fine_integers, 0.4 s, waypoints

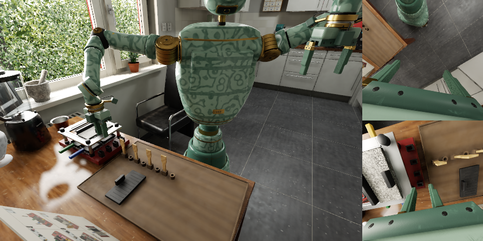R 221 -550 152, 0 0 -100, 59 81 0, 31. L 404 232 454, 0 0 -100, 0 100 0, 110. Base. Camera 925 -272 595, -87 9 -49, 11 99 0
22126,-54969,15214,9742,29864,28,3074,40419,23211,45381,-7,31385,-49,11000,0,0,0

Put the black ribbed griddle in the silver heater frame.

35547,-48066,10158,9631,29865,26,3074,40415,23226,45384,-8,31390,-61,11000,0,0,-3
